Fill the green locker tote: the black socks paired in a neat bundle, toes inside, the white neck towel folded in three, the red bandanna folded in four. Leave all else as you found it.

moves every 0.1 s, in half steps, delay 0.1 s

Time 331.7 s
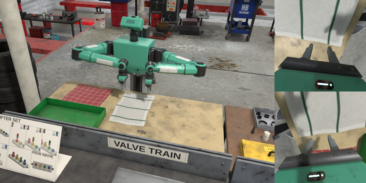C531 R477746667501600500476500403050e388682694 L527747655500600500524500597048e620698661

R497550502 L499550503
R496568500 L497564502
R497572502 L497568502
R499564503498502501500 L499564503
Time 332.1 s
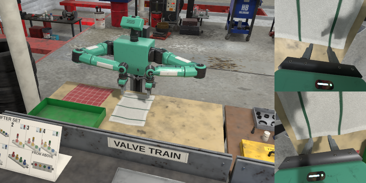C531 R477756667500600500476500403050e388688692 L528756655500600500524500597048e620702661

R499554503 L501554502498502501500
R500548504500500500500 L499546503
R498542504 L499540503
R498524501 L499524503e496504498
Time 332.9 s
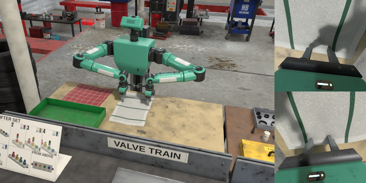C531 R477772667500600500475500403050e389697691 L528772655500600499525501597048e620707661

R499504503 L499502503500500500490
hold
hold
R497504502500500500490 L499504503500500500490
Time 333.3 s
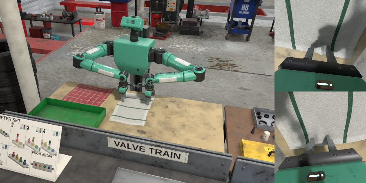C531 R477772667500600500475500403040e389697691 L528772655500600500525500597039e620707661

L498502501
R497502502500500500490 L497502502500500500490
R495502503 L497502502500500500490
R495504503500500500490 L498502504500500500490
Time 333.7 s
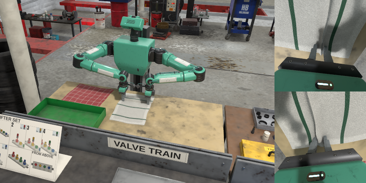C531 R477771667500600499475499403021e389697691 L527772655500600500525500597022e619707661

R493504504 L496502505500498500490
R493504504501500502493 L496502505500500500494
R493504504503500501493 L495502503500500500495
R495504503500500500495
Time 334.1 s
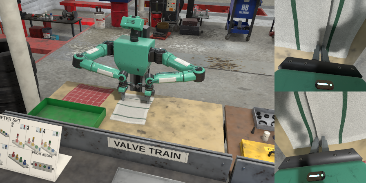C531 R476771667500600499475499403010e388697691 L527772655500600500525501597006e619707660

R496504505500500500495
R496504505501500502495
L499504503500500500490
hold
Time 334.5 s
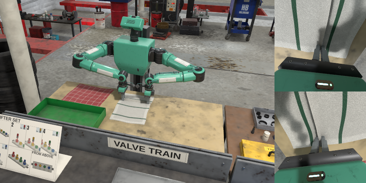C531 R476771667500600500475500403009e388697691 L527772655500600500525501597005e619707660

R497498502 L498498501
R496472498498502501500 L496472498
R495442491496502500500 L495442491496500500500
R496416489494500501500 L496416489494500501500
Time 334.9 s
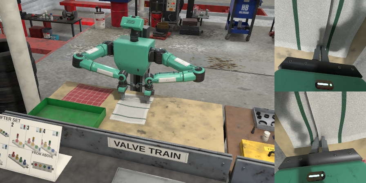C531 R476769667500600499475499403009e388696691 L526770654500600500525500597004e618707660

R494406490493500504500 L496404489494500501500
R494400485492500502500 L494400485492500502500e494462497
R491402480494500501500 L490404483491500501500e489456493
R485404479492500502500 L484404481491500501500
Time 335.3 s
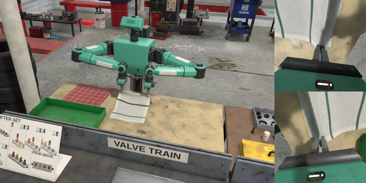C531 R475749663498600494475494403009e387684694 L525750651498600494525506597004e618699660

R481402476490500503500 L480400477492502502500
R477394472490500503500 L477396472490502503500
R471390471490500503500e494446525 L472390468488500503500
R466390466488502503500e494442529 L464388466488500503500
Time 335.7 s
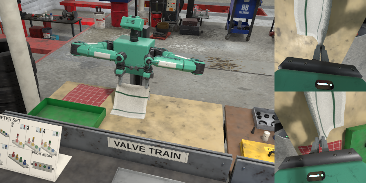C531 R471727658496599488475487404009e386672698 L521728645496599488525513596004e614691657

R460392463486502504500e493452527 L458392464488500503500
R452396461488500503500e490462527 L452396461488500503500
R442402460490500503500 L442402457488500503500
R427414459490500503500 L428416457489500502500e430434483
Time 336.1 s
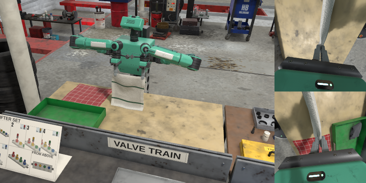C531 R462703649494598479475478406009e384661704 L513704637494598480525521595004e603679652

R416428459490502503500 L415426458490500503500e421428488
R405442461494502501500 L404440459492502502500e409446484
R398456460496500500500 L397456459494502501500e400464480
R392470462 L390472458e391474481
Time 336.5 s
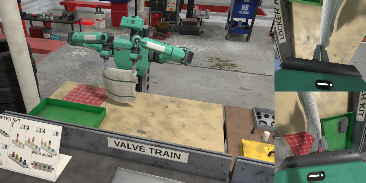C531 R445687640493596474475472407009e378657711 L495687627493596474525527593004e585666649

R388480464498502501500 L387482462496500500500e387480485
R386486465 L385488463e386486491
R387488467 L386490465e382490497
R388488468 L388492464498502501500e381494503
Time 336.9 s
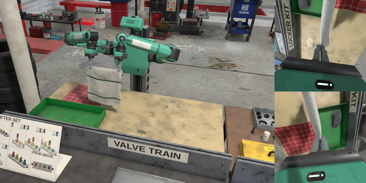C531 R420682630493596473475472408009e371660716 L470682617493596473525528592004e561660646

R390488467498502501500 L387492462e376498510
R392492466 L388494464e371500521
R396500469 L394502465e373508529
R419522481 L419526476e407520520
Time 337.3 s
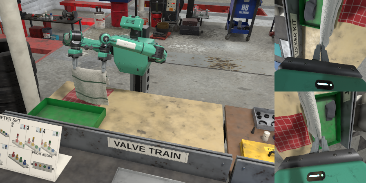C531 R395680622492596472474471408009e368662718 L445680609493596473526528592004e533658648

R450546494 L448550491
R486562511 L484564509
R509564527 L508570525
R519560540 L520564537
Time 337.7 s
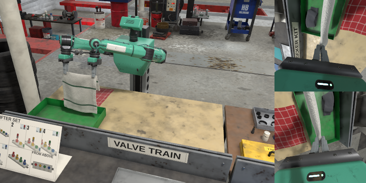C531 R382689620492596472474471408009e363668720 L432690607493596472526529592004e521663649

R518554543 L518556543e533522481
R511546526499500498500 L511546526498500501500
R503536498497500499500 L503538498
R493530465495500503500 L492530463494500501500
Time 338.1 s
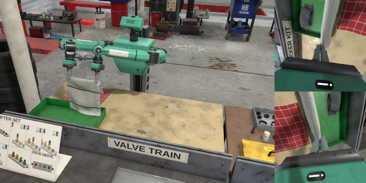C531 R385702627492595471474470408009e355674727 L435703614492595471526530592004e529668645

R487524438492500502500 L486524436492500502500
R484530433490500503500 L484530433490502503500
R483540436490500503500 L484540437489502504500
R483548440490502503500 L485548439489500504500
